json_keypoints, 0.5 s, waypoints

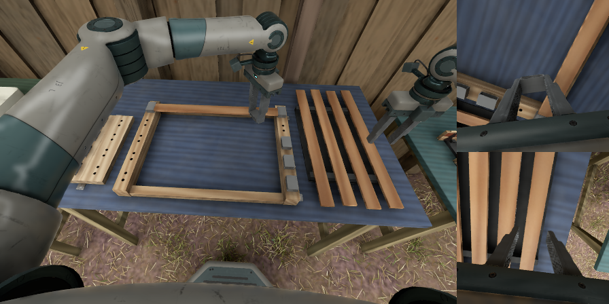R 560 -459 85, 0 0 -100, 0 -100 0, 55. L 640 -67 96, -1 1 -100, 86 51 -1, 44. Base. Head 3 54. Camera 129 1 576, 59 3 -81, 5 -100 0
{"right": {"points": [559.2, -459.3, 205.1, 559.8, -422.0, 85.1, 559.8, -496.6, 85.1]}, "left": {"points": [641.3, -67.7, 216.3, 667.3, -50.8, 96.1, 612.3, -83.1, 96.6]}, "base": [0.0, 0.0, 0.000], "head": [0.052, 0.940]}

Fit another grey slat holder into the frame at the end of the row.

{"right": {"points": [559.1, -459.2, 205.2, 559.7, -421.9, 85.2, 559.7, -496.5, 85.1]}, "left": {"points": [636.9, -167.6, 196.2, 663.7, -167.2, 76.2, 609.9, -167.7, 76.3]}, "base": [0.0, -0.1, 0.000]}
